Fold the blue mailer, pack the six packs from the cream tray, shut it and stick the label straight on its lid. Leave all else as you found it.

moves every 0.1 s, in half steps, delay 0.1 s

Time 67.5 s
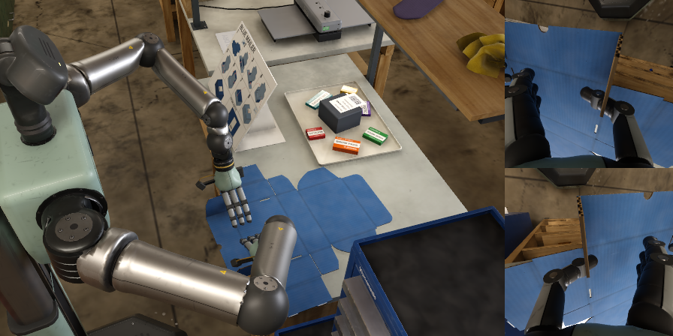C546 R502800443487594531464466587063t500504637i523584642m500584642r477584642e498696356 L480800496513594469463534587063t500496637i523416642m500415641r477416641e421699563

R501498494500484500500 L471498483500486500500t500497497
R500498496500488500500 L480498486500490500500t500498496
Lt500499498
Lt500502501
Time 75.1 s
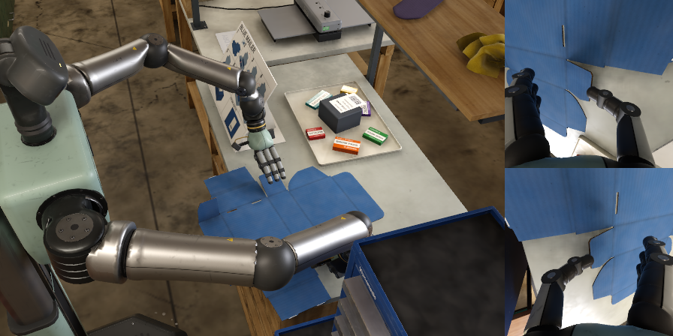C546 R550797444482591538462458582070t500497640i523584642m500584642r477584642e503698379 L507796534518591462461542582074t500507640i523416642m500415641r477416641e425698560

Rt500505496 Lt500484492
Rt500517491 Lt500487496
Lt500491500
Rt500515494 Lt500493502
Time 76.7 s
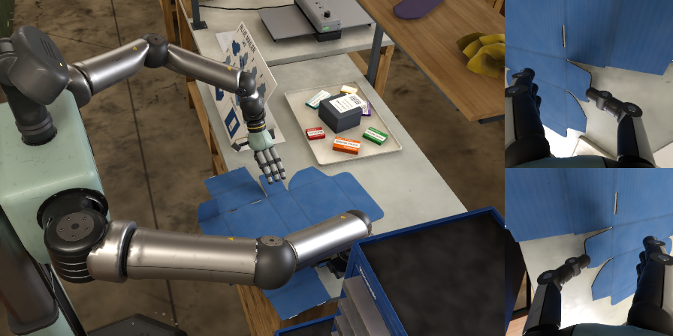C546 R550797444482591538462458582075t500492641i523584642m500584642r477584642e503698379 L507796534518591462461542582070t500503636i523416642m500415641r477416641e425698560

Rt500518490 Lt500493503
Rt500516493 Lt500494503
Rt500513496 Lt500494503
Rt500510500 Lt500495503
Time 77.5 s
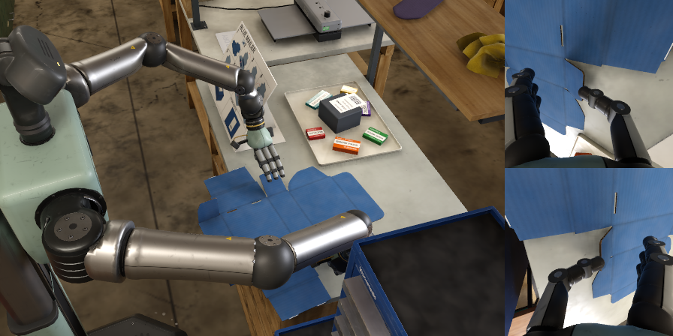C546 R550795443483591538462458582053t500514631i523584642m500584642r477584642e503697379 L507795536518591463461541582061t500494638i523416642m500415641r477416641e424697561

R485498518488498496500t500482510 L507494477511502507500t500510501
R484500519484500493500t500488504 L505494478514500508500t500509500
R485500521481500493500t500490501 L505494481516500507500t500502497
R485494521481498493500t500490501 L502492485516500507500t500492494
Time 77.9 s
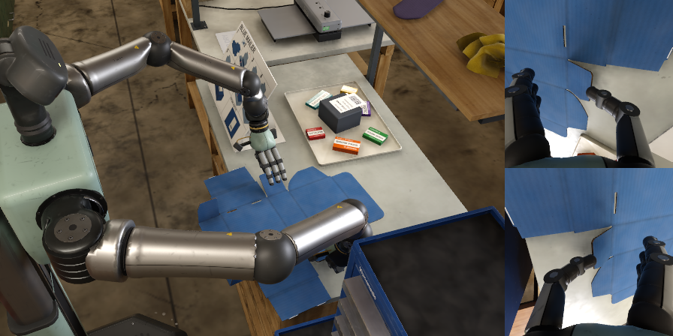C546 R549794444487595530461467586066t500501638i523584642m500584642r477584642e503694380 L508794533514595471459532586073t500506640i523416642m500415641r477416641e428695558

Rt500496499 L500494488t500483491
Rt500505495 Lt500486495
Rt500518490 Lt500490499
Rt500515493 Lt500493502
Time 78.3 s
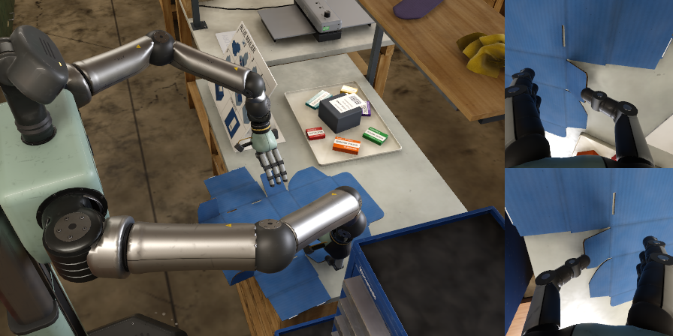C546 R548793447489597523459474588073t500494638i523584642m500584642r477584642e503692384 L508792533511597477458526587063t500496634i523416642m500415641r477416641e431693555

Rt500512498 Lt500492501
Rt500508502 Lt500493502
Rt500508501 Lt500498504
R490504511497498499500t500508501 L503508486502502503500t500503504
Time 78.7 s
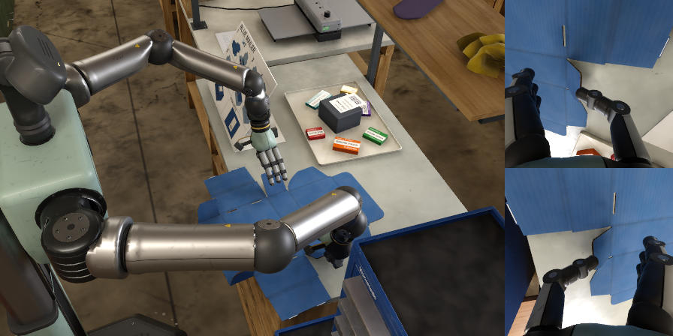C546 R549792446490597523459474588061t500506636i523584642m500584642r477584642e503692384 L508791533512597477458526587056t500489635i523416642m500415641r477416641e430692555

R487502517491498496500t500504503 L504508483508502505500t500510504
R490498513t500498505 L501504490504502502500t500510501
R494496501501500502500t500491505 L495500503496500498500t500510501
R503510482511500507500t500489502e501510483 L488510522487500494500t500510501
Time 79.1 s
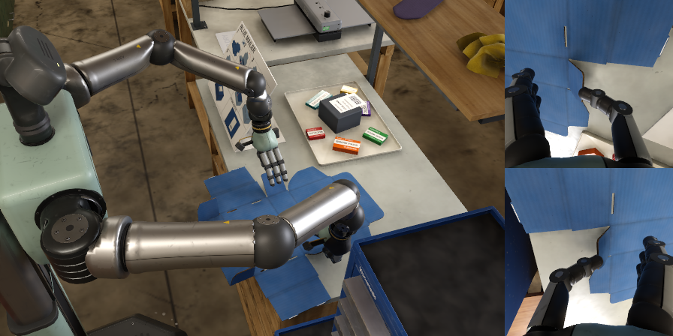C546 R549790446491598520459478588056t500511637i523584642m500584642r477584642e503690386 L508791532510597478459524588063t500496636i523416642m500415641r477416641e432691554

R510524463522500510500t500490501e499526468 L480520533480500491500t500504498
R513536457528500511500t500496499e498544471 L477532535475500490500t500498499
R514548461529500513500t500501498e496556493 L482540528474500488500t500495500
R507554477525500510500t500503499 L489550516478500488500
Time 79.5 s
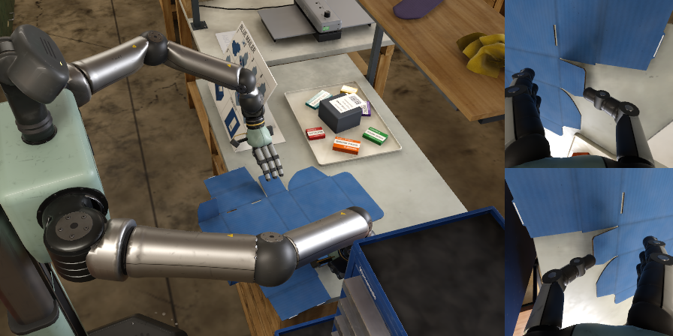C546 R551797440483592536461460583066t500501638i523584642m500584642r477584642e503695379 L505797539516592464461540583067t500500636i523416642m500415641r477416641e424696560

R501550494519500507500 L499550506482500490500t500497501
R495536503512500504500 L499536498490500495500
L498514497
L496500498499498498500
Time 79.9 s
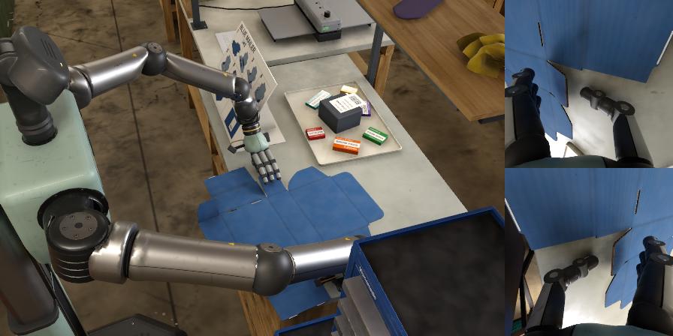C546 R552806439478586547464448577061t500505636i523584642m500584642r477584642e502705380 L505805540521586454464551578063t500496637i523416642m500415641r477416641e422705561

R494500499t500497502 Lt500501501
Rt500495502 L496498498500500500500
R491498512488500496500 L505496485511500507500t500501500
R484496531471500487500t500495501 L512494469527500514500t500500498
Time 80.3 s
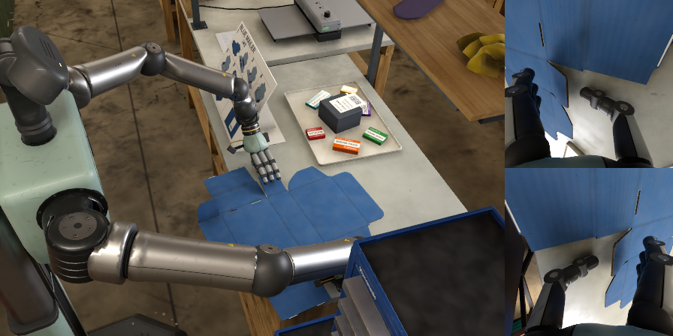C546 R552806439479586546464449578062t500505636i523584642m500584642r477584642e502706380 L505805539521587455463550578063t500496637i523416642m500415641r477416641e421706561

R479494539454500479500t500496500 L515492460546502521500t500500499
R480492533442500475500t500498499 L512492467558500525500t500500501
R481488535445500475500t500501499 L513488464556500527500t500500501e599466390
R478482541454500479500t500504499 L515486460547500523500
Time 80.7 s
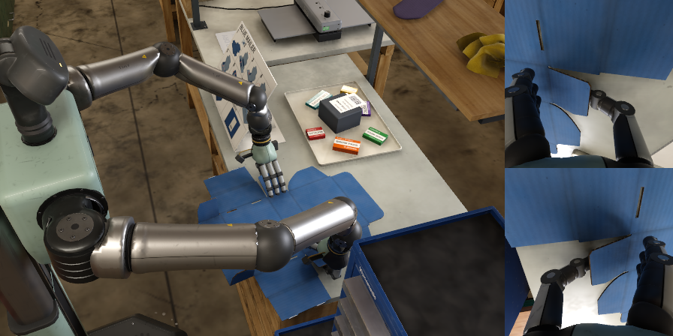C546 R549805446493599514458485590065t500502636i523584642m500584642r477584642e503699389 L508804533506599487458515589063t500496637i523416642m500415641r477416641e434700551

R475478548463500483500t500503501 L521480450538500516500
R471478553470500486500t500503502 L520478445531500512500
R470482551480500491500t500503502 L519482444519500507500t500498498r500500501
R471488553493500497500t500504500 L519488446t500496497r500501502
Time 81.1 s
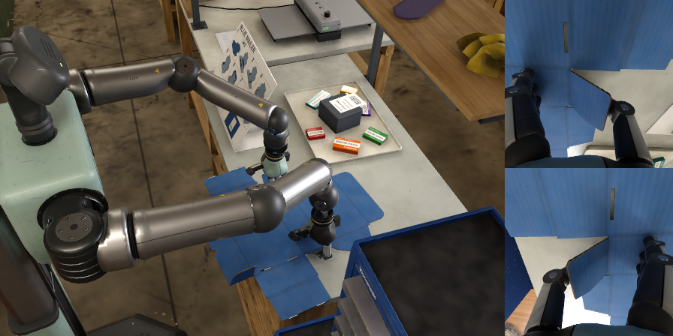C546 R544801456505599489458512590064t500503638i523584642m500584642r477584642e499695410 L513800524495599512457487590064t500497638i523416642m500415641r477415641e449696528

R479494539517500508500t500506498 L514496461481500493500t500494495r500500501
R486498523543500520500t500506495 L507500477454500479500t500493494r500501500
R492500510559500527500t500503496 L501498490438500472500t500493494r500499499
R492502510564500528500t500499497e515534390 L501498490435500470500t500496496r500500499
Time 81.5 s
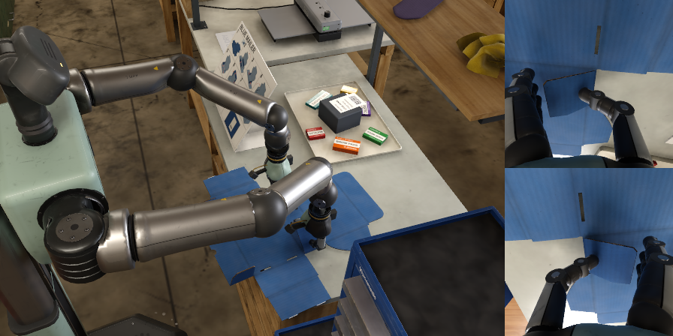C546 R541801463495600509458490590060t500507637i523584642m500584642r477584642e500696407 L516800516504600492457509590060t500493634i523416642m500415641r477416643e448697531

R495506508564500528500t500495499e503548414 L502504492435500470500t500499499
R495512508564500528500t500493500 L503512493436500469500t500503503
R494520506551500522500 L503520493449500475500t500506505
R494528506534500514500t500496500 L503526493465500484500t500508505
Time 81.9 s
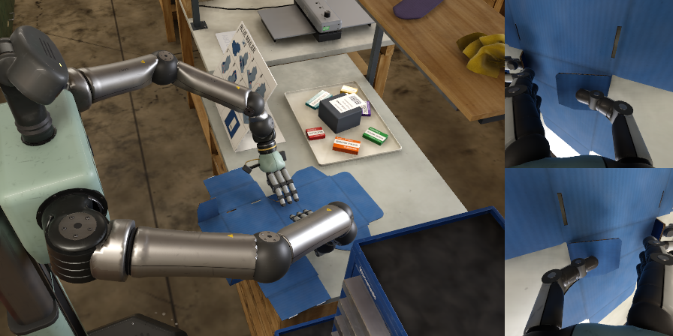C546 R539802466476583551465444575063t500504634i523584642m500584642r477584642e502705387 L517802513524583449465556575058t500491632i523416642m500415641r477416642e432707552

R494522506520500509500t500501500 L501522494480500491500t500508503
Rt500503501 Lt500506500
Rt500504503 Lt500505499
Rt500503505 Lt500504499
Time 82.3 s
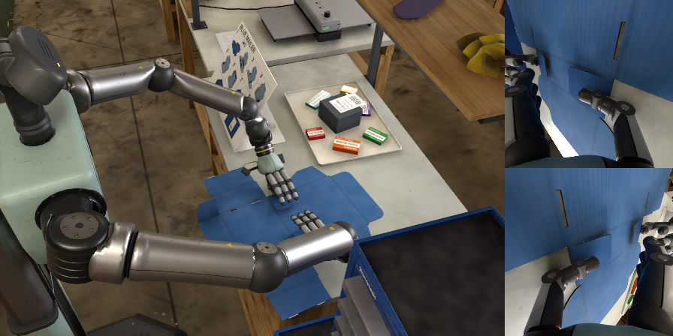C546 R539805467472575560468433568060t500507632i523584642m500584642r477584642e500712386 L518804512528575440468566568061t500494632i523416642m500415641r477416642e428714553

R495506503500500500500t500500507 Lt500511506i500511505m500511505r500511505
R499470494496500498500t500495508 L490472511501498502500t500541515i500515505m500515505r500514505
R504420479491500496500t500490507 L483428529507498503500t500541516i500516504m500516504r500516504e481448535
R510390466471500487500t500490501 L476398541522500510500i500513501m500514501r500514501e492410533
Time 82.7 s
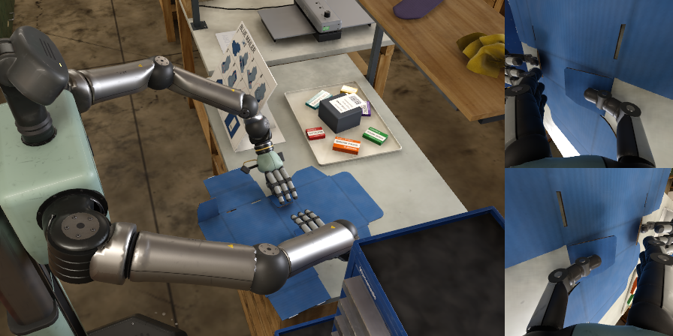C546 R540801466473576559468435569059t500508638i523584642m500584642r477584642e501711384 L517800513528576441467565568066t500511639i523427646m500427646r477426646e427713554

R503390456449498478500t500493500 L469392538545502519500t500525503i500511500m500512500r500512500
R470418462430498470500t500499498 L454420505552520508500t500520501i500511500m500511500r500511500
R430452475421500467500t500502498e499404575 L436456462547548488500t500513500i500511500m500510500r500510500
R410480487420500465500t500503498e492428613 L422484435542566477500t500505499i500511500m500511500r500511500
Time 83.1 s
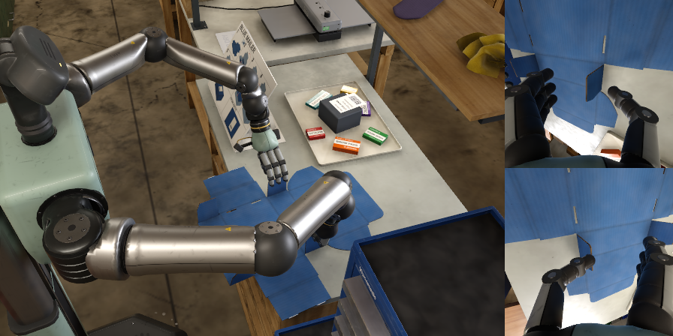C546 R537782457488596525459472587066t500501639i523584642m500584642r477584642e503689381 L509782518519591464472540587083t500542645i523442647m500442646r477442646e426693560

R413498492425500466500e480450644 L418490428539572471500i500511500m500511500r500511500
R442542493450500477500e479490626 L418492424539572471500t500498500i500511500m500512500r500512500
R476590496477500489500 L418492419539572471500t500497500i500512500m500512500r500512500
R498596492 L420492415537572473500t500496500i500512500m500512500r500512500
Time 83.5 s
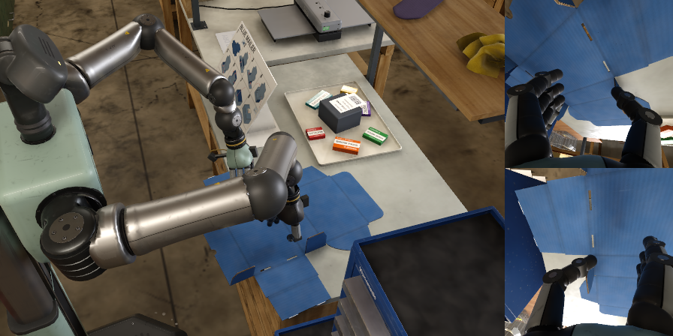C546 R523786455509598482459520589064t500503637i523584642m500584642r477584642e500678404 L492780503525595481529511595072t500545645i523455647m500455646r477455646e423684561

R500568493 L422494414537572473500t500495500i500510500m500505500r500505500e528476473
R500544496e499540510 L418500416536568471500t500494500i500505500m500505500r500505500e540480462
R494534499 L418508424534562472500t500496500i500504500m500504500r500504500e554492446
R496524500 L426536433533546473500t500495500i500502500
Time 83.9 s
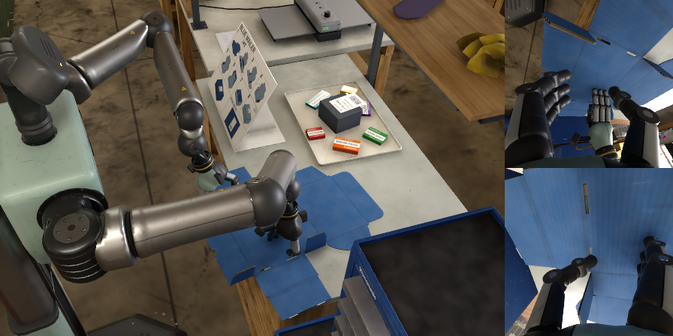C546 R524800454509598482459520589064t500503637i523585642m500585642r477585642e500689409 L476780485538592492571477566058t500540645i523465647m500464646r477464646e429679556

R496524500 L438574442529530475500t500499500i500501500m500501500r500501500
Rr500499500 L452594449524518478500t500492499i500504500m500503500r500504500
Ri500499500m500499500 L458596455522514479500t500498500i500501500m500501500r500501500e573598359
L487578475515510486500t500496500i500502500m500502500r500502500e534572411
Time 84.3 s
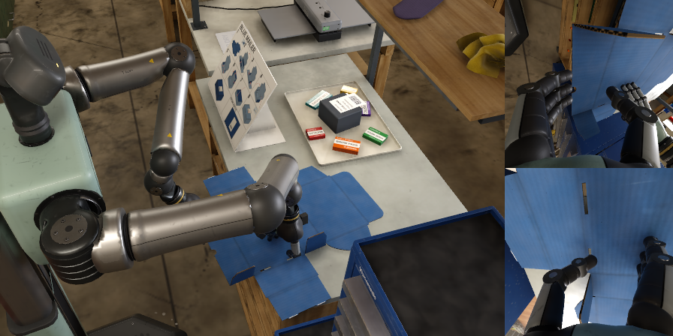C546 R524801454507599486458516589064t500503637i523585642m500585642r477585641e500690406 L464795472552585501577452541051t500535645i523468647m500467646r477467647e447690534

Rr500499501 L522558501t500501500i500499500m500500501r500499500e497540495
Ri500499501m500499501 L542536523503498501500e478522549
L546514528t500501500e477504554
Ri500500501m500500501r500500501 L533502520e488488533
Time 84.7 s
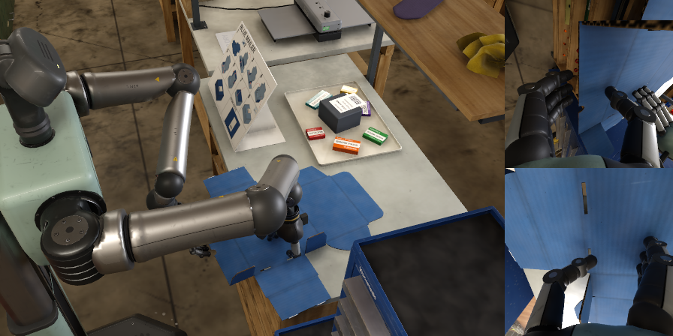C546 R524801454507599486458516589063t500503637i523584641m500584642r477584642e500690406 L468806473556583504577447536050t500535645i523468647m500467647r477467647e449702528

Rr500501500 L516498507497500499500m500500499
Rm500501500r500502499
hold
Rr500501499
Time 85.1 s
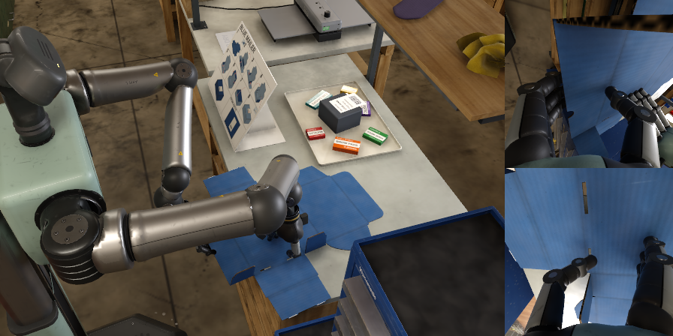C546 R524801454507599486458516589064t500503637i523585642m500585642r477585642e500690405 L472806474556583504577447536050t500535645i523467647m500467646r477467647e447700532

Ri500499500r500501499
hold
L499500503
Rr500500501
Rm500500499r500499501
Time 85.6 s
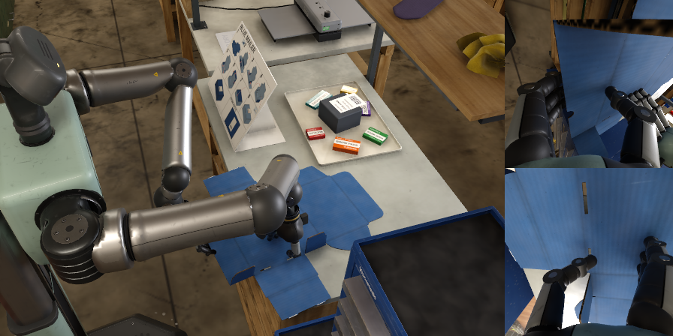C546 R524801454507599486458516589064t500503638i523585641m500585642r477585641e500690406 L472806474556583504577447536050t500535645i523467647m500467646r477467647e447700532

Ri500499501m500502498
Ri500498502
L499492503
Rm500501499r500498500 L504468502498502497500
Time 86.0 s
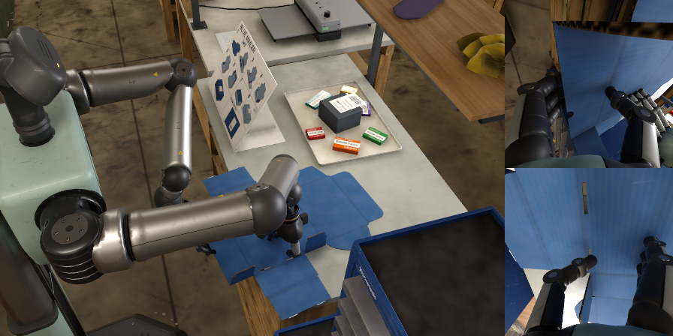C546 R524801454507599486458516589064t500503638i523585642m500585641r477585642e500690406 L472806475556583504577447536050t500535645i523467647m500467646r477467647e447700532

Rm500500501 L507444503497502495500
L513436506498504492500r500501500
Ri500500499m500499501r500500501 L520438509496504490500
Ri500502498m500498501r500497503 L530444514495504491500r500505499e477450540
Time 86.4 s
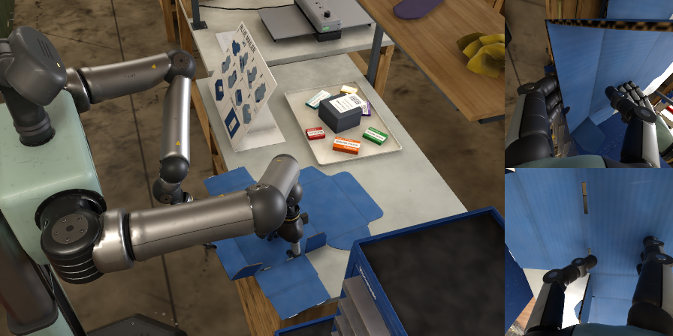C546 R524801454507599486458516589065t500503637i523585642m500586641r477584641e500690406 L473797475559581502575445536051t500535645i523467647m500466646r477463647e446694535

Ri500503497m500497501r500495504 L542452519496504493500m500503500r500506499e470452542
Ri500501499m500496502r500496503 L552464524496504493500r500507499e469462545
Rm500495502 L554476523496502493500m500505500r500507499e469474538
Ri500499501r500497501 L535486516i500505499r500507499e483488522
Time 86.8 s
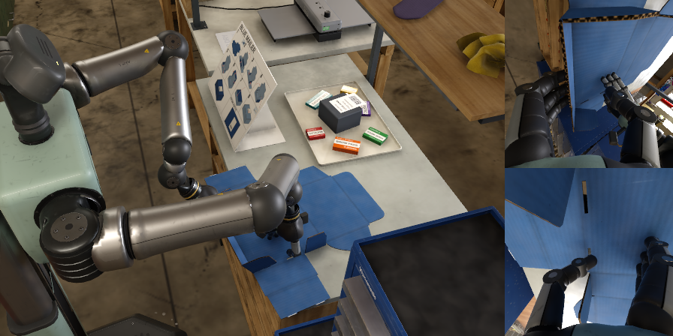C546 R524801455507599486458516590065t500503637i523586640m500585641r477584642e500690406 L481788479562578498574442535054t500535645i523463647m500464647r477464647e441685543

Ri500496503m500494503r500502498 Li500507499m500506499e493494507
Ri500499502m500500501r500501499 Li500508499
Ri500498502m500499501r500501499 L504498500i500508499r500502500
Rm500498502 Li500509499m500505500
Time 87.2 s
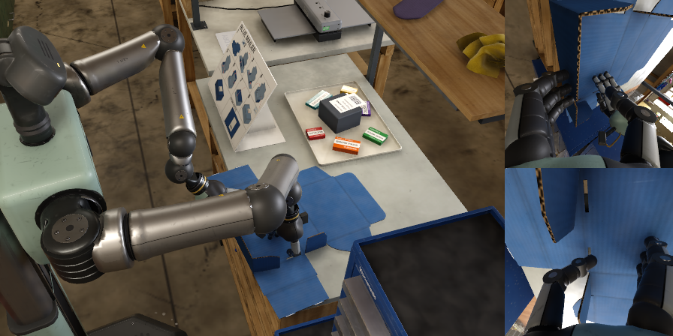C546 R524801455508599486459516590065t500503637i523586641m500586641r477585642e500690406 L485786481563577497573441535051t500535645i523463647m500466647r477469646e439683546

Ri500494503m500496503r500499500 Li500509499r500501500
Rm500494504r500498501 L504500500498502501500t500502500i500507499m500502500r500498500
Ri500495502r500497501 L515510493491502520500t500505500i500503499m500497500r500492500
Rm500499500r500497502 L528522485480504540500t500508500i500499500m500493500r500489501
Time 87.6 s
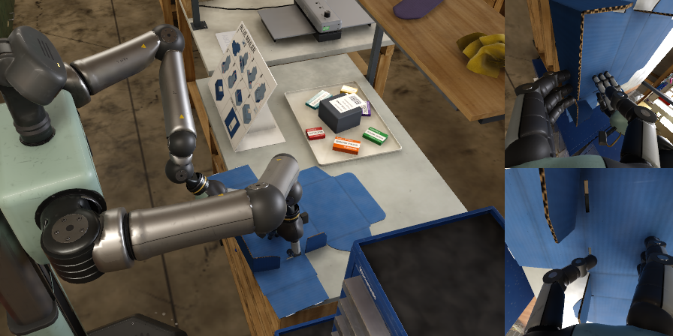C546 R524801455508599486459516590065t500503637i523586641m500586642r477585641e500690406 L485786481563578496574442535050t500535645i523465647m500468647r477470646e439683546

L536528478475506551500i500497500m500492500
L534530479474506553500i500498500m500493500r500495500e512510485
Ri500499501m500499500r500501500 L527532486478504556500t500502500i500500501m500495500
Ri500498502m500498501 L519534493481502556500i500502500
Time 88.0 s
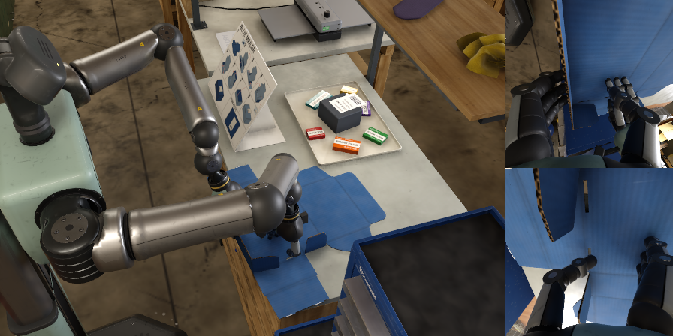C546 R524801455508599486459516590065t500503638i523585641m500586641r477584642e500690406 L490792477533592481589476539065t500542645i523459646m500459647r477459647e439683546

Ri500497503m500497501 L513536499484500554500
Ri500494504m500495502r500499501 L510536501485500549500i500503500m500501500r500503500
Ri500492504m500493503r500498502 L506530501490500530500r500505500
Ri500497501m500492504r500497502 L502526503m500502499r500506500
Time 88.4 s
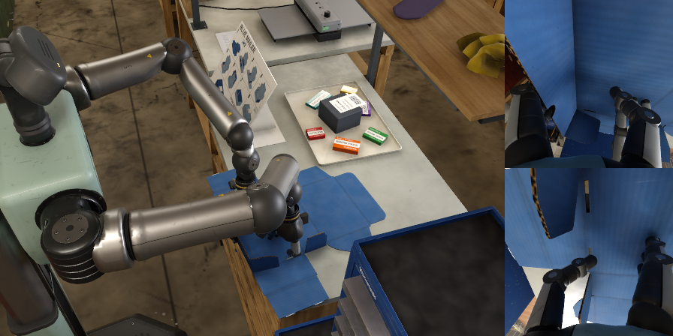C546 R524801455508599486459516590065t500503637i523587641m500586640r477586641e500690406 L492799476495595468590518539069t500542645i523458646m500456647r477455646e445689537

L497524502m500502500r500506500
Ri500499500m500500501r500501499 Lt500503501i500504500m500503500r500507500
Ri500498501m500499502r500504497 Lr500507500
Ri500497501m500497502r500505496 Lm500503500r500508500
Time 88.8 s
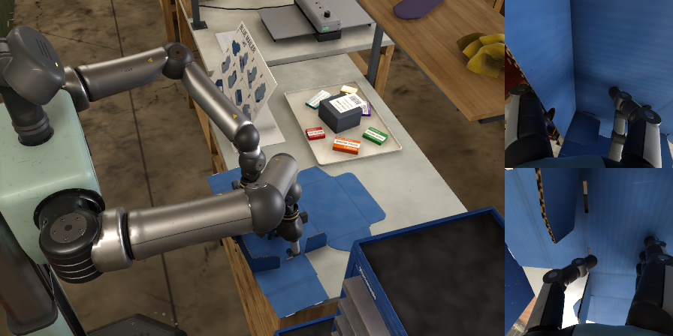C546 R524801455508599486460516590064t500503637i523586641m500584641r477585642e500690406 L493800476493594467590521539066t500541644i523458646m500457646r477456646e446691536

R492510495t500487505i500486506m500487505r500487505 Lt500504501i500504501m500503500
R493468497t500471507i500482506m500483505r500483506 Lm500504500r500509500
R494416494t500473507i500480506m500481505r500480506 Lt500505502
R503380501i500485502m500485502r500485502e492410502 Lr500509500
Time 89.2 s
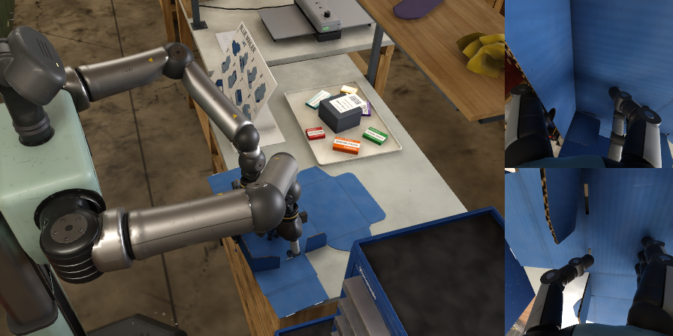C546 R523799454508598484459518589066t500494641i523577644m500577644r477578644e500689406 L493800476493594467590520539065t500540644i523459647m500458646r477457647e446691536

R508380502497498499500i500488501m500488501r500488501e488408500 Lt500506502m500504500
R543416513518500506500i500489500m500488500r500489500e499450468 Lt500507502r500509500
R583458524540504511500i500489500m500489500r500489500e513504433
R592492521547504511500i500489500m500489500r500488500e516530434 L498524501t500506501m500503500r500509499
